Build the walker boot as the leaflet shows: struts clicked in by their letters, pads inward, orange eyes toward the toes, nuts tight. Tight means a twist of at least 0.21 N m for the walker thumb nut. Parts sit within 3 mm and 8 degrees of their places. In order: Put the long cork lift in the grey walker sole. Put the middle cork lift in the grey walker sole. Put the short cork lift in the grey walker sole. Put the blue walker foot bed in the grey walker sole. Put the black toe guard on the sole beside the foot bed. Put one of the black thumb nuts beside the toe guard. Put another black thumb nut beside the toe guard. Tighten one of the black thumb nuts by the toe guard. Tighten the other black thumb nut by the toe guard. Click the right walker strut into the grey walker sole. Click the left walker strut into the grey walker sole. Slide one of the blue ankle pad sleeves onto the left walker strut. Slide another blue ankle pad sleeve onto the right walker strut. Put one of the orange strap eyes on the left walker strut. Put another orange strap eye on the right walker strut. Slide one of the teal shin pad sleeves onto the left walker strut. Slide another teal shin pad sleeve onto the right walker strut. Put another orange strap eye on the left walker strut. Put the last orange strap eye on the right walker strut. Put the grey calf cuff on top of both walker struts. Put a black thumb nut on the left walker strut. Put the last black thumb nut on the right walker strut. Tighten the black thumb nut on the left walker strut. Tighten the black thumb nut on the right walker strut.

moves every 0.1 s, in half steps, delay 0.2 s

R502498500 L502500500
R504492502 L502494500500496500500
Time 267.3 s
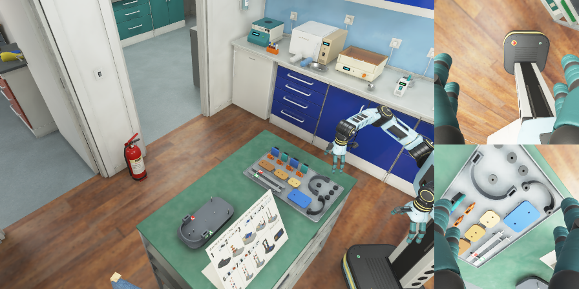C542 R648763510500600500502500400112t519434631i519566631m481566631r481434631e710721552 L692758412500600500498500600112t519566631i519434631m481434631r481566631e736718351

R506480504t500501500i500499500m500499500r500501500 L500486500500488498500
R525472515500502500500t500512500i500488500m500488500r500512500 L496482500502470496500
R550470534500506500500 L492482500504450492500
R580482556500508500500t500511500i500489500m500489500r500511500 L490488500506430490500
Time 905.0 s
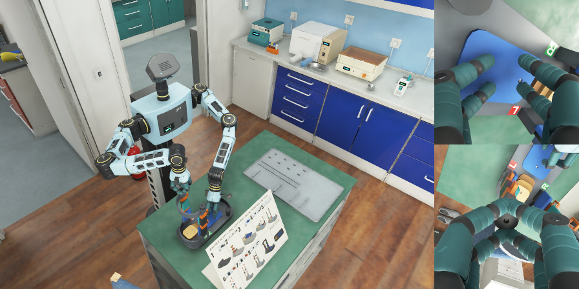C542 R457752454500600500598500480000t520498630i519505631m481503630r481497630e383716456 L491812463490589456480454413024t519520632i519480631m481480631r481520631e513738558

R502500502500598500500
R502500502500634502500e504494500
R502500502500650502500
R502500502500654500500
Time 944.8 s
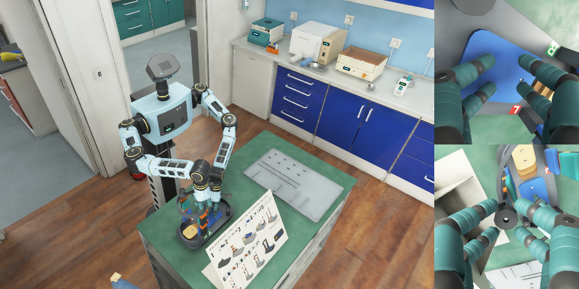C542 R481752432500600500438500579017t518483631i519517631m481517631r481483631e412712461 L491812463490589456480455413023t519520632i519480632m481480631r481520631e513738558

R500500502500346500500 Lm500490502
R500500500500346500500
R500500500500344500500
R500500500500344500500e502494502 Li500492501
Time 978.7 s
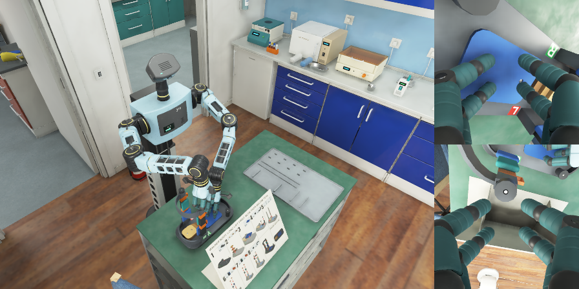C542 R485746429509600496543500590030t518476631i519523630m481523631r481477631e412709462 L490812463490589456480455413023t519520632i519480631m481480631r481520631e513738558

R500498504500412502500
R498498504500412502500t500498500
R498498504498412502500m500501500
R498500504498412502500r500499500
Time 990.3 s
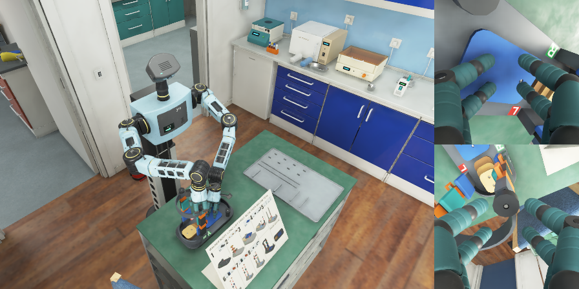C542 R476753430491599496534500406037t519473631i519527631m481526631r481474631e412713461 L490812463490589456480455413024t519520632i519480631m481480631r481520631e513738558

R500448504 L502452504
R498424508t500499500i500502500m500502500r500498500 L502420508t500506500i500487501m500487501r500505500
R489398518e507438518 L507392526t500508500i500495499m500494499r500508500
R479384527e497424522 L512380547i500500498m500501498
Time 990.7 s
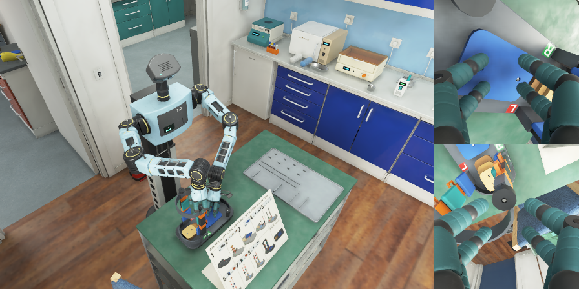C542 R476748429490599497534500406037t519473631i519526631m481526631r481474631e412711461 L491809463490589456480455413032t519520632i519472633m481471633r481520631e514736558

R464382538e479414521 L517380565i500504498m500504498
R456384548e467418521 L523382575
R447392556e453418522 L524386579m500503500
R443394559e451420528 L526386581
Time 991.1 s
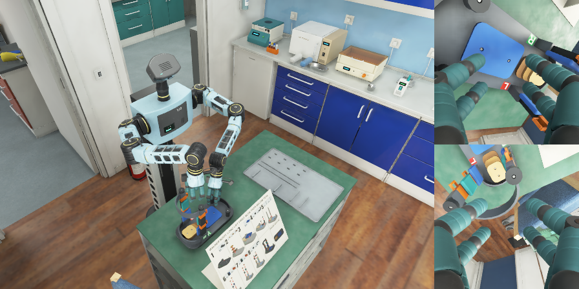C542 R473730433491599496534499406039t519472631i519528631m481528631r481472631e411700464 L493790470490589455480454413041t519527632i519470631m481470631r481528631e522726564

R441398561e450420534 L524386581m500501500
R439400561e452424542 L524388583
R441408559e456430544 L524396581
R447422554e462446538 L523412575
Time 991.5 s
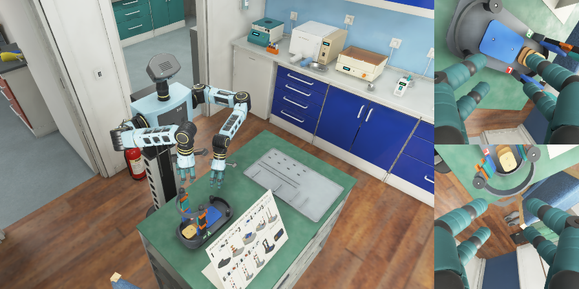C542 R464713442491599496534499406040t519472631i519528631m481528631r481472631e402687468 L497771482490589455480454414040t519528632i519471631m481472631r481528631e530716577

R460456540e469468523 L517448559
R475488527 L512484539
R487506513
hold
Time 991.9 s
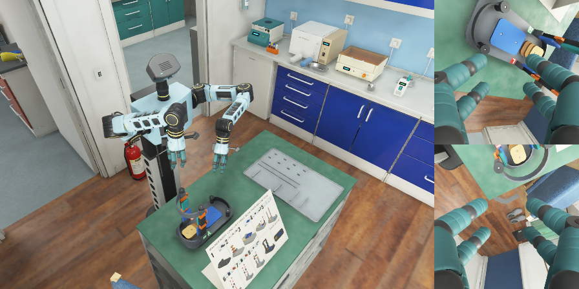C542 R455702451491599496534499406040t519472631i519528631m481528631r481472631e393676474 L500758494490589455480454414040t519528632i519471631m481472631r481528631e535709590

hold
hold
hold
hold
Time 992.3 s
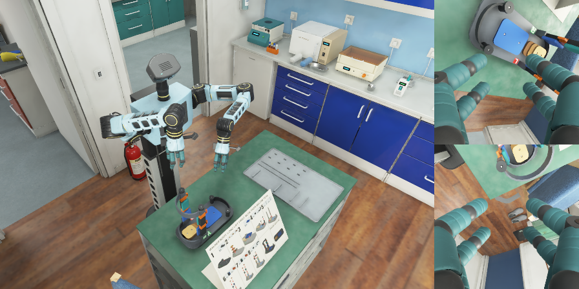C542 R455703451490599496534500406040t519472631i519528631m481528631r481472631e392677474 L501759495490589456480455413040t519528632i519471631m481472631r481528631e535710591

hold
R498500502
R496500502
hold
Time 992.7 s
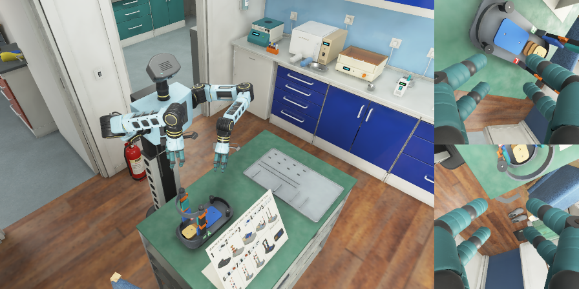C542 R455702451490599496534500406040t519472631i519528631m481528631r481472631e392677474 L501759495490589456480454413040t519528632i519471631m481472631r481528631e535710591

L498500504
hold
hold
hold
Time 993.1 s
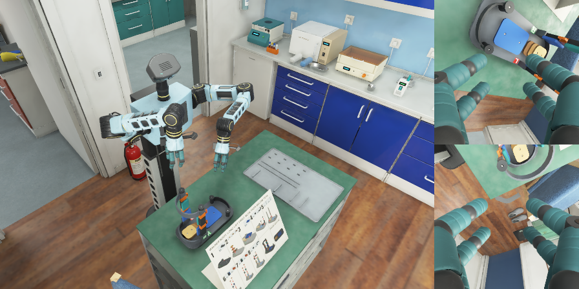C542 R454702451490599496534500406040t519472631i519528631m481528631r481472631e391677474 L501759495490589456480455413040t519528632i519471631m481472631r481528631e535710591

hold
hold
hold
hold
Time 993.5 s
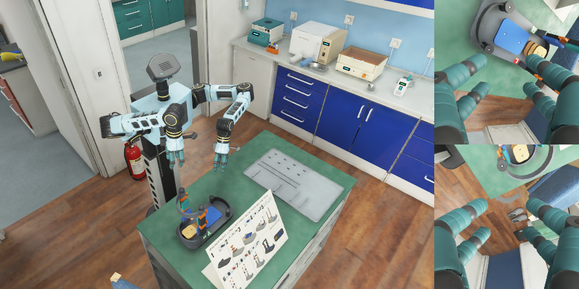C542 R454703451490599496534500406040t519472631i519528631m481528631r481472631e391677474 L501759495490589456480455413040t519528632i519471631m481472631r481528631e535710591

hold
hold
hold
hold
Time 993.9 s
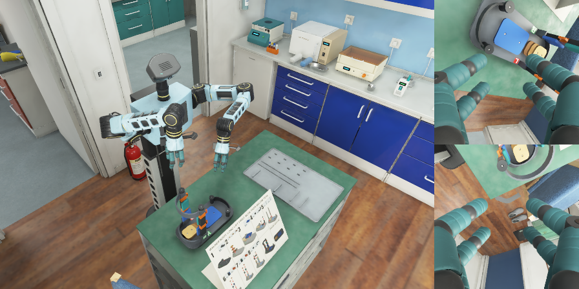C542 R454703451490599496534500406040t519472631i519528631m481528631r481472631e391677474 L501759495490589456480455413040t519528632i519471631m481472631r481528631e535710591

done
